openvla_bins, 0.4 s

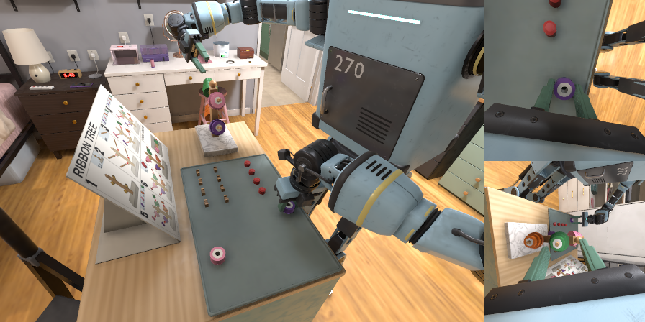R -144 -372 882, 54 81 -24, 35 -47 -81, 54. L 131 124 647, -12 61 78, 96 -14 25, 35. Base. Camera 530, 4 -78 -62

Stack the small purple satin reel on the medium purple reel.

128 128 128 128 128 128 126 106 96 144 168 108 135 0 128 128 128
